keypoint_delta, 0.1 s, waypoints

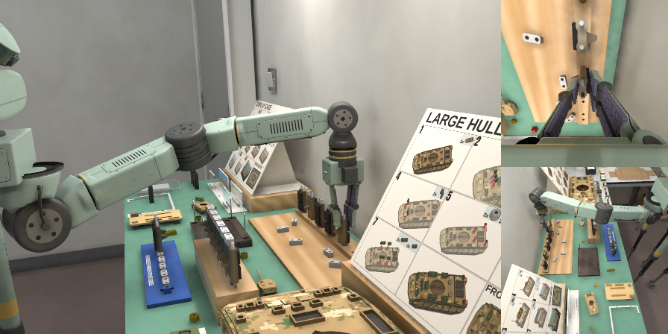R 201 387 1094, 0 100 0, 97 0 24, 18. Base. Camera 1275, -1 22 98, 100 6 0

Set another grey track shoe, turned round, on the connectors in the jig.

R495469500518500505482500495 B501499500
